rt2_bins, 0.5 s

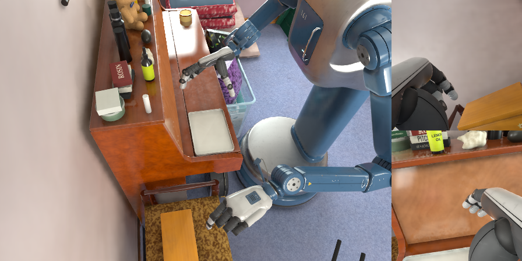R 557 61 919, 23 60 -77, 93 -38 -1, 136, tips 21 -40 161, 30 171 161, 6 172 162, -18 173 156, -40 166 132. L 597 540 760, 54 20 -82, -77 -29 -57, 45, tips 22 -21 176, 21 -112 176, 9 -62 105, -14 -57 93, -30 -55 85. Camera 717 801 1652, -9 -60 -80, -99 16 0

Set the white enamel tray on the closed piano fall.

0 109 144 108 67 131 161 0 128 128 128 128 128 128 128 128 128 128 128 128 128 128 128 128 128 128 128 128 128 171 128 128 128 128 128 128 128 128 128 128 128 128 128 128 128
